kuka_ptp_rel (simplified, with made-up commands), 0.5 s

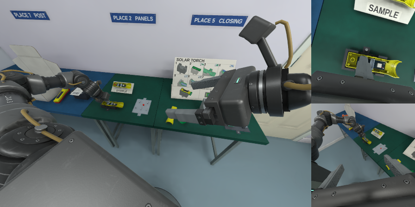R joints 112 17 -61 136 -60 -2 -39, 322 82 1249, 12 81 -57, 99 -12 4, 110. L joints 57 88 -78 95 -47 -14 -65, 437 664 849, 39 15 -91, 37 -93 0, 0. Torso joints 726. Camera 119 43 1424, 60 37 -71, 52 -85 0

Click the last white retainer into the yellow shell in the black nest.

R: PTP_REL {A1 -0.08, A2 -0.18, A3 -0.13, A4 -0.32, A5 -0.02, A6 -0.02, A7 -0.25}
L: PTP_REL {A1 -1.38, A2 -0.88, A3 -0.92, A4 -1.36, A5 2.38, A6 0.11, A7 -0.65}
L: GRIP(0.1)
